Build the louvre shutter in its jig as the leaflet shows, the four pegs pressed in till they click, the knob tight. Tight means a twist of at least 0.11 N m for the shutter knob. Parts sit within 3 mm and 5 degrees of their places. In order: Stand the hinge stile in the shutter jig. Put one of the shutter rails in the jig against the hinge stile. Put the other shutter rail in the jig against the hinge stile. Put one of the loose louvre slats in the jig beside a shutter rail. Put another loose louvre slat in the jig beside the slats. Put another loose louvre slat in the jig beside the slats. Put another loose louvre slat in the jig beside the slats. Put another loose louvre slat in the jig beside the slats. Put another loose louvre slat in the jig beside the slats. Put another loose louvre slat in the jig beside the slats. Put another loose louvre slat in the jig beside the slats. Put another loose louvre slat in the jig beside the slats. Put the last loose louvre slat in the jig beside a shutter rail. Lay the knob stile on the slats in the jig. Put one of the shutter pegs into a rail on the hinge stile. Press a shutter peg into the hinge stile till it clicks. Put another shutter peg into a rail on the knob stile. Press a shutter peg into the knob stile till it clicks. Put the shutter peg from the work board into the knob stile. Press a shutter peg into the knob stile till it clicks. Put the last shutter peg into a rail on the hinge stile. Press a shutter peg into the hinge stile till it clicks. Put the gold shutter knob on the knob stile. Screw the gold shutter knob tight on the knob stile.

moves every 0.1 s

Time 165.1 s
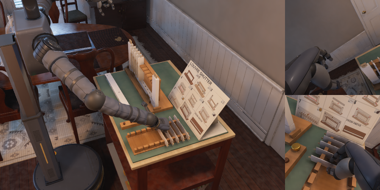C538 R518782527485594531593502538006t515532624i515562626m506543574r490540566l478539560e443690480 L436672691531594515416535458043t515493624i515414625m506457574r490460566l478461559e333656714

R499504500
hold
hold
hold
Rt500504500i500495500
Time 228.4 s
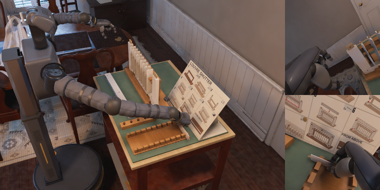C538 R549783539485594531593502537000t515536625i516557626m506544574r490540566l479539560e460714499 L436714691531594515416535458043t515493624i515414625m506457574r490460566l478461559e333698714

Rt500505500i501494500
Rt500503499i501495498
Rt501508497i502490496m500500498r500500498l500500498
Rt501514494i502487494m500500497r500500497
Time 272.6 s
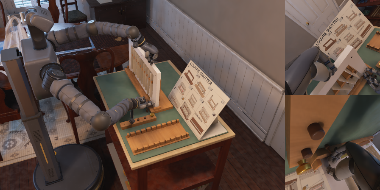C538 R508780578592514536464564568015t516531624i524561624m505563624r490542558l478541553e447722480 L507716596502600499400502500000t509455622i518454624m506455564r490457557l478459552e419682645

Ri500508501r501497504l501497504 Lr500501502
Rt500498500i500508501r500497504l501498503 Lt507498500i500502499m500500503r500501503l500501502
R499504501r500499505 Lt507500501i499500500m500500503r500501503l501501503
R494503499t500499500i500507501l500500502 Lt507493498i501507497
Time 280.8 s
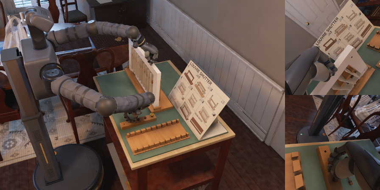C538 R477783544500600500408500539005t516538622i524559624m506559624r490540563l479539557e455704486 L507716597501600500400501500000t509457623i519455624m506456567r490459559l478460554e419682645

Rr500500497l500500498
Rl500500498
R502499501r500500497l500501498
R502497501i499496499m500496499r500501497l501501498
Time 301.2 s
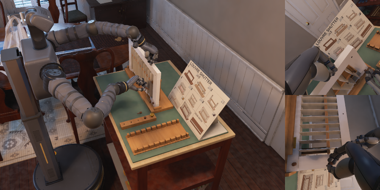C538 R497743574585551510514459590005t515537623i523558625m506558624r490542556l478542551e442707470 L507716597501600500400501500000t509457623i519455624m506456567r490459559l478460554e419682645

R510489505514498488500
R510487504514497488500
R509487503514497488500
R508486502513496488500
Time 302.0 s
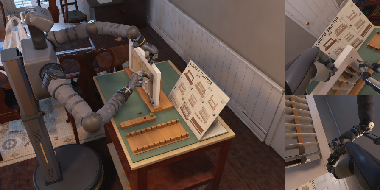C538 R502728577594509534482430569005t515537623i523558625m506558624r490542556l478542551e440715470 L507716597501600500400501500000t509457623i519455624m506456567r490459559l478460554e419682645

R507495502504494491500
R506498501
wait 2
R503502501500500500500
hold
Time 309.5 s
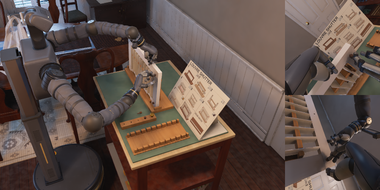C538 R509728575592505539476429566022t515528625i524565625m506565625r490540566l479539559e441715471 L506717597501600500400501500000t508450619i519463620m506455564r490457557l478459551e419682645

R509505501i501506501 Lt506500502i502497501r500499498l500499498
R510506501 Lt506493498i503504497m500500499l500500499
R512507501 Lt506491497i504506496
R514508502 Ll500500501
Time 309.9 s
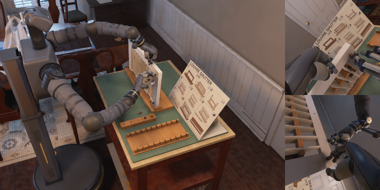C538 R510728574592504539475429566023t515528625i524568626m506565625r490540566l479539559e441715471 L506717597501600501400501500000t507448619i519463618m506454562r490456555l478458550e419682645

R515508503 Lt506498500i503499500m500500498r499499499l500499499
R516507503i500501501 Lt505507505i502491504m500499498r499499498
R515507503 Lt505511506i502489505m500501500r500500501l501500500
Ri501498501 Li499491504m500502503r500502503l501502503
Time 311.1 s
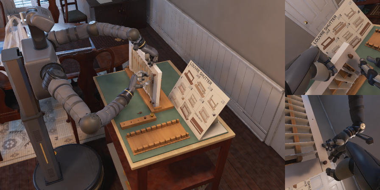C538 R501727573592505539476429566022t515528625i524565625m506565625r490540566l479539559e438714467 L507720596500600500400500501000t508458623i519461620m506456567r490459560l479460554e419683645

Lt507486495i502508496m500500498r500499498l500499499
Lt508485494i503509495r500499498l500499498
Lt508483494i503510495m500500498
Lt508482493i502510494m500499498r500499498
R500500501 Lt509481493i503511494l500500499
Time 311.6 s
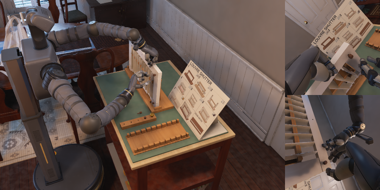C538 R501728573592505539476429566022t515528625i524565625m506565625r490540566l479539559e437714467 L507720596500600500400500501000t508458623i519462620m506456564r490458558l478459552e419683645

R499500502 Li502511494m500499499
R499500501 Lt508481492i503510494m500500499r500500499
hold
Lt507482493l500499499
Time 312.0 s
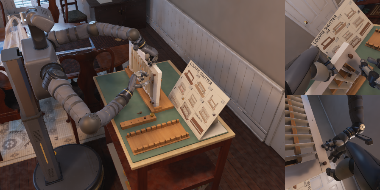C538 R500727573592505539476429566022t515528625i524565625m506565625r490540566l479539559e437714467 L507720596500600500400500501000t508457623i519463620m506455563r490457556l478459551e419683645

Li504509494
Lt507482493
hold
Lt506482493
R507501501e504497503 Li505508495
R517502500 Lt506483493
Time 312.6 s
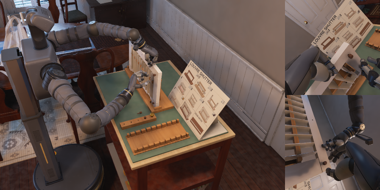C538 R501727573592505539476429566022t515528625i524565625m506565625r490540566l479539559e438713467 L507720596500600500400500501000t508457623i519463619m506455563r490457556l478458551e419683645

R521502501
R517503503 Lt505483493
R512502504 Li506508495
R508501504
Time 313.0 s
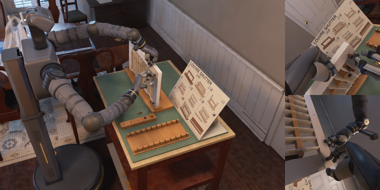C538 R508728574592505539476429566022t515528625i524565625m506565625r490540566l479539559e440714470 L507720596500600500400500501000t508457623i519464619m506455563r490457556l478458551e419683645

R507501504
R508501503 Lt504484493i506507496
R507502503 Li506505497
R505502502 Lt503490496i504503498m500499498r499499499
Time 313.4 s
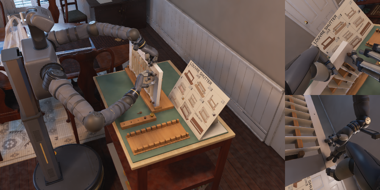C538 R510728575592505539476429566022t515528625i524565625m506565625r490540566l479539559e441714471 L507720597500600500400500500000t508453621i520466618m506455563r490457556l478458551e419683645

Ri500501501 Lt502499501i505494503m500499497r499499498l500499498
Lt501505502i504489505m500500499r500499499l500500499
Ri500502501 Lt501504502m500501503r500501502l501501502
Lt501500500i503498501m500502505r500502504l501502504
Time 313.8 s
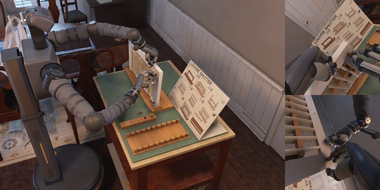C538 R510728575592505539476429566021t515528625i523564625m506565625r490540566l479539559e441714471 L508720597500600500400500500000t509456622i523457622m506455562r490457555l478458550e419683645

Lt501489496i499510495
Ri501504501 Lt503483493i501513494m500500501r500500501l501500501
R504502501 Lt504489496i501509496m500499498r500499498l500499499
R505503501 Lt506488496i504508496l500499498
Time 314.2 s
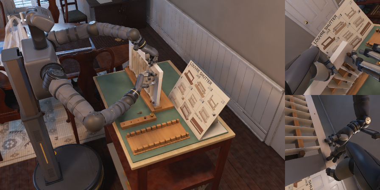C538 R510728575592505539476429566022t515528625i524566625m506565625r490540566l479539559e441714471 L508720597500600500400500500000t508453621i519464619m506456565r490458558l478459553e419683645

R506504502 Lt507487495i504507496
R507504502 Lt507486494i503508495
R509506502
R512507503 Lt507488495
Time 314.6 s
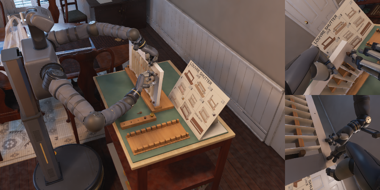C538 R511728575592504539475429566023t515528625i524568626m506565625r490540566l479539559e442715472 L508720597500600500400500500000t509451620i520465619m506455563r490457556l478458551e419683645

R513508503499501501500 Lt506492497i501501499m500499498r500499498l500500499
R511507501i501498500 Lt505501502i500493503m500499497l500499498
R508505500i501496499 Lt505506504i500489505m500500499r500499499l500500499
R506503501i501495499 Lt504506503m500501503r500501502l501501502
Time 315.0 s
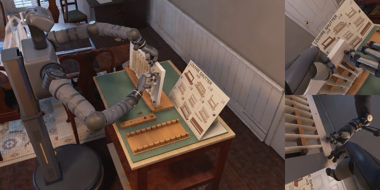C538 R514729575592504539475429566025t515528625i524570626m506565625r490540566l479539559e443715473 L508720597500600500400500500000t508452621i519461620m506454561r490457555l478458550e419683645

R505502503i500494499 Lm500502505r500501504l501502503
R503500504 Li501493503m500501505r500502504l501501504
R501499504 Lt504503501i502497501
R500500504i500504501m501502501 Lt503503501m500500502r500501502l501500502
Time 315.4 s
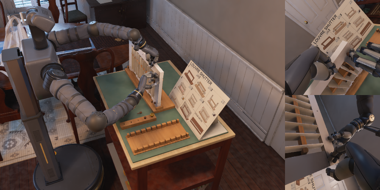C538 R514730576592505539476429566019t515528625i524561624m506564625r490540566l479539559e443716473 L508720597500600500400500500000t509454622i520460621m506456567r490458559l478459554e419683645

R500501502i500505502 Li502496502
R501502501i500507502m501503501
R502501500m501503501
R502499500i499506501
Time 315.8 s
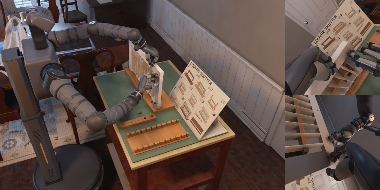C538 R515731575592505539476429566022t515528625i524564625m506566625r490540566l479539559e443716473 L508720597500600500400500500000t509454622i521459621m506456568r490459560l479459555e419683645

R502497501i499506501
R501497502m501500500
R496495502i499506500
R488492501
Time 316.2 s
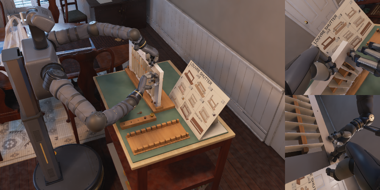C538 R514731575592506538476429567022t515528625i524564625m506566626r490540566l479539559e443716472 L508720597500600500400500500000t509454622i521459621m506456568r490459560l479459555e419683645

R481491499m501500500
R479492497i500508502 Lt501502501i501497501
R480496497m500499500
R480497498i501498500m499499500
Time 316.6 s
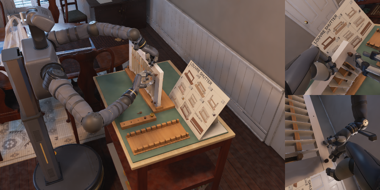C538 R506728574592505538476429567025t515528625i523571626m507566626r490540566l479539559e439714469 L508720597500600500400500500000t509455622i521458621m506456568r490459560l479459555e419683645

R484498499i501495500
R492499500i501496499
Li501498501
hold
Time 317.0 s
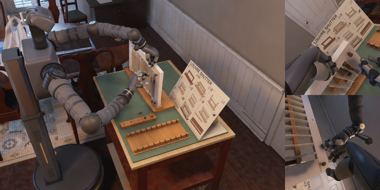C538 R502727574592505538476429567023t515528625i524566625m506566626r490540566l479539559e438713467 L508720597500600500400500500000t509455623i522457621m506456568r490459560l479459555e419683645

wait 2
Lt502499499i500501500m500500501
R499499499 Lt504493497i500506498m500500499r500500499l500500499
Lt504494498i499505498m500500497r500499498l500500498
R499499500 Lt504493498i498505498r500499497
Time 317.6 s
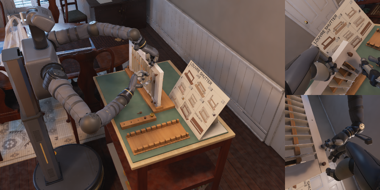C538 R501727573592505538476429567023t515528625i524566625m506566626r490540566l479539559e437713467 L508720597500600500400500500000t511453622i522460621m506456567r490459559l479459554e419683645

Lt504492497i498506497m500500497l500499498
Lt505490496i499507496m500499498r500499498
R503500500 Lt505488495i500510495l500499499
R513502499 Lt507487495i503513493m500499499r500499499
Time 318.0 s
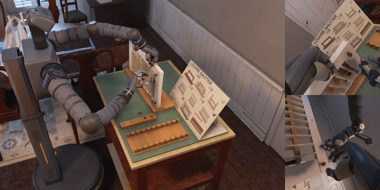C538 R502727573592505538476429567023t515528625i524566625m506566626r490540566l479539559e437713467 L508720597500600500400500500000t508453621i519460621m506455564r490457557l478458552e419683645

R523503500 Lt507494498i502506497m500499497r499499498l500499498
R523502502 Lt506503501i501497501
R515501504e508500507 Lt506503502i501496502m500500501r499500500l501500500
R509501504 Li501496502m500501504r500501502l501501502
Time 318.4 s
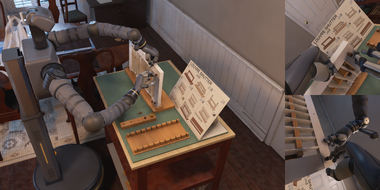C538 R510728574592505539476429566023t515528625i524566625m506566626r490540566l479539559e441714470 L508720597500600500400500500000t508455622i519460621m506454561r490457555l478457550e419683645

R506500503 Lt505501501m500502505r500501503l501502503
R506500502 Li501498501m500501504r500501503l501501503
R507500502 Lt504501500r500501503
R506501502 Lt503505501i500492503m500500502l500501502
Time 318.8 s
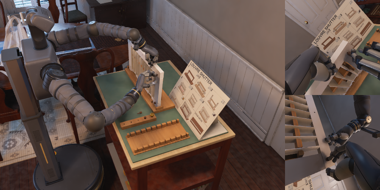C538 R512728575592505539476429566022t515528625i524564624m506566626r490540566l479539559e442714471 L508720597500600500400500500000t509454622i520458622m506456567r490458559l479459554e419683645

Lt503504502m500500503r500501503l500501502
R505501501i500503502 Lt503503501i500494502l500501502
Lt503502501i501496502
Ri500504502 Lr500500499l501500500
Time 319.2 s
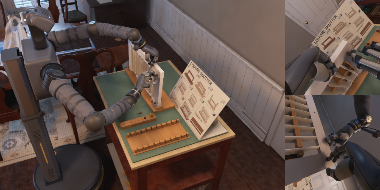C538 R512728575592505539476429566022t515528625i524564625m506566626r490540566l479539559e442714471 L508720597500600500400500500000t509455622i520456623m506456570r490459562l478460556e419683645

Lm500500499
Ri500504501 L502502501t502503501
L503502501i501496502
Lt502504501r500500501
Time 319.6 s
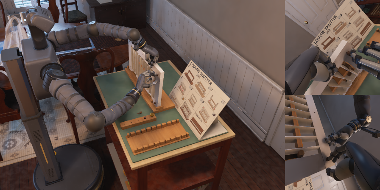C538 R512728575592505539476429566022t515528625i523565626m506566626r490540566l479539559e442714471 L508720597500600500400500500000t509455621i521456623m506456569r490459561l479460556e419683645

Ri500504501 L502501501i501496502m500500501
Lt502503501
Lt502502501i501497501
Lm500500499r500500499
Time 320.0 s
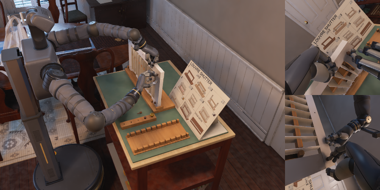C538 R512728575592505539476429566022t515528625i523565626m506566626r490540566l479539559e442714471 L508720597500600500400500500000t510457622i522453625m506456570r490459562l479460556e419683645

Lt502500500
R505501502 Lt502494498i501506498
R506501503i501504500 Lt503486494i500514493m500500498r500499498l500499499
R508501503 Lt503488495m500500497r500499497l500499498
R510501503 Lt503489496i501512494m500500497
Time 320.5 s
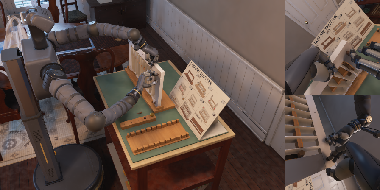C538 R513728575592505539476429566022t515528625i523566625m506566626r490540566l479539559e442715472 L508720597500600500400500500000t507452620i518459622m506456567r490458560l478460555e419683645

R513502505i501504501 Lt504499501i504500501m500500497r500499497l500499498
R513503504 Lt504506503i503491504m500500497l500499498
R510503502 Lt503507503i503491504m500500499
Lm500500503r500501502l501501501
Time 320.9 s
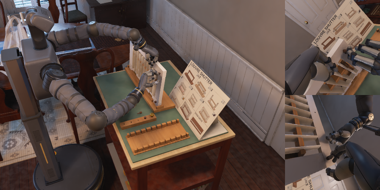C538 R515727576592504539475429566024t515528625i524569625m506566626r490540566l479539559e444715473 L508720597500600500400500500000t509453621i521457623m506456564r490457557l478459552e419683645

R505502502i501500501 Lt501503501i500497501r500501503l501501502
R504501503i501499501 Lm500500503l501501502
R504502505i501498501 Lt502494498i501507498m500500502l500500502
R504504505i501499500 Lt502500500i500501500m500500498r500499498l500499499
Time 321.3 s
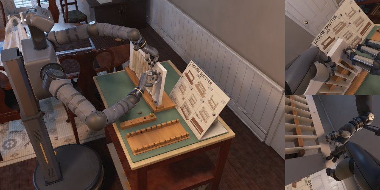C538 R515727577592504539475429566023t515528625i524567626m506566626r490540566l479539559e444715474 L508720597500600500400500500000t510456622i522454624m506456567r490458560l479460554e419683645

R504507504i501500500 Li499499500m500500499r500500499l500500499
R504508502 Lt502496499i499504499r499500500l501500500
R505507500 Lt502493498i500508497m500500499r500500499l500500499
R507505499 Lt502501501i500498501m500500497r500499498l500499498
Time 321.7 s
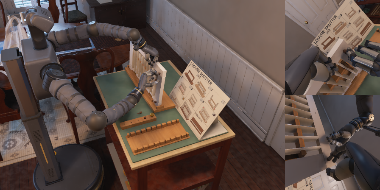C538 R515728577592504539475429566023t515528625i524566626m506566626r490540566l479539559e444716474 L508720597500600500400500500000t510453621i523457623m506456566r490458559l479459554e419683645

R507503499 Lt501504502i498495502m500500499r500500499l500500499
R506502500 Lt501505502i497494502m500500503r500501502l501501502
R505502502i500498500 Lt501504501m500500505r500501504l501501504
R501502501 Lm500500505r500501504
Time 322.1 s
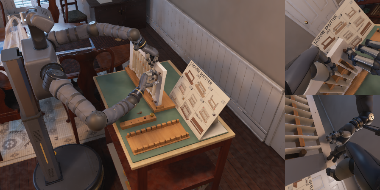C538 R515728576592505539475429566023t515528625i524567626m506566626r490540566l479539559e444716474 L508720597500600500400500500000t510456622i521454624m506456567r490459560l479460554e419683645

R493501497i500498500 Lm500500504r500501503l500501503
R487500494i500499500 Lt502501501i500498501
R486499493 Li501499501m500500501l500500501
R485497494 Lt502500500i501502499m500500499r500499500l500499499
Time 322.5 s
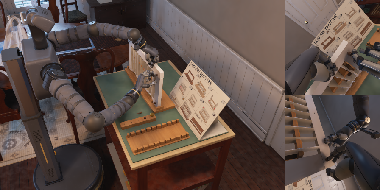C538 R510728574592505539476429566022t515528625i524565626m506566626r490540566l479539559e441714470 L508720597500600500400500500000t509456622i521454624m506456571r490460563l478461557e419683645

R480497497 Lt503499500i500501500
R482497500i500501500 Lt504491497i500511495m500500497r500499498l501499498
R490498500 Lt505489496i501511495m500500497r500500497l501499498
Lt506487495i503514493m500500497r500500497l501499498
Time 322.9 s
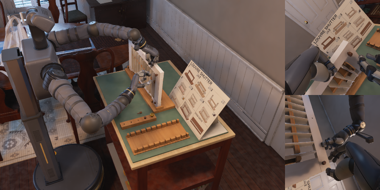C538 R504727573592505538476429567022t515528625i524565626m506566626r490540566l479539559e438713468 L508720597500600500400500500000t508456622i518457623m506456569r490459562l479460556e419683645

Lt508485495i504513493m500500497r500500497l500500498
Lt508483494i504515492m500500497r500499497l500500498
Lm500500497l500500498
Lt508488495i503509495m500500497r500499497l500499498
